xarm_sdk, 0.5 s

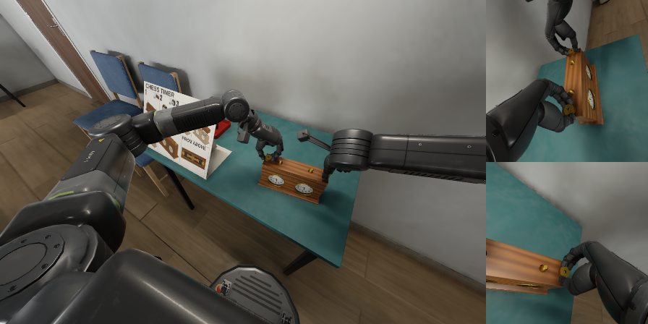R 488 -86 919, 0 0 -100, 96 -29 0, 17, tips 15 31 124, 24 62 125, 7 63 125, -10 42 56, -22 42 51. L 486 111 919, 0 0 -100, -42 91 0, 16, tips 15 -32 124, 24 -63 125, 6 -63 125, -10 -42 56, -22 -42 51. Base. Camera 100 32 1348, 59 27 -76, 39 -92 -3
right.set_servo_cartesian([487.8, -85.8, 919.2, -179.8, 0.3, 73.0])
right.set_gripper_position(148)
right.move_thumb(14.9, 30.9, 123.7)
right.move_index(23.7, 62.4, 124.8)
right.move_middle(6.9, 62.9, 125.2)
right.move_ring(-10.1, 42.3, 55.9)
right.move_little(-22.1, 42.3, 50.8)
left.set_servo_cartesian([486.4, 111.2, 919.4, -179.8, 0.0, -155.1])
left.set_gripper_position(145)
left.move_thumb(14.8, -31.8, 124.0)
left.move_index(23.8, -63.1, 125.3)
left.move_middle(5.7, -63.3, 125.2)
left.move_ring(-9.9, -42.2, 56.1)
left.move_little(-21.7, -41.6, 51.2)
base.move(0.0, 0.0, 0.0)

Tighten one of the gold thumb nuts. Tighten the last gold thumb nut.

right.set_servo_cartesian([487.5, -85.6, 920.0, -179.8, 0.3, 67.5])
right.set_gripper_position(16)
right.move_thumb(19.1, 55.7, 114.3)
right.move_index(21.6, 50.6, 120.8)
right.move_middle(4.9, 49.8, 119.2)
right.move_ring(-10.1, 43.0, 55.8)
right.move_little(-21.6, 41.9, 51.1)
left.set_servo_cartesian([485.9, 111.2, 919.1, -179.7, -0.1, -160.9])
left.set_gripper_position(17)
left.move_thumb(15.7, -56.8, 114.1)
left.move_index(21.5, -49.7, 120.3)
left.move_middle(5.5, -50.5, 119.9)
left.move_ring(-10.4, -41.7, 56.6)
left.move_little(-21.1, -40.7, 51.9)
